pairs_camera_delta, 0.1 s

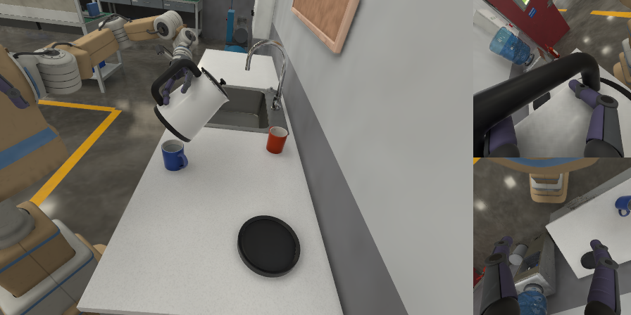R -381 -54 305, -10 76 64, 56 -49 67, 126, tips 0 -74 146, 0 74 147. L -181 -180 659, -4 89 -46, -78 26 57, 63, tips 0 36 146, 0 -44 147. Camera 1527, 10 -76 -64

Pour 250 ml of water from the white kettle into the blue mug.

R: position x=+0 y=+0 z=+0 rotation rx=+0.0 ry=+0.0 rz=+0.0 | L: position x=+56 y=+6 z=+1 rotation rx=+1.5 ry=-4.8 rz=-6.6 grip=+58 thumb thumb_x=+0 thumb_y=+40 thumb_z=-6 index index_x=+0 index_y=-18 index_z=-5
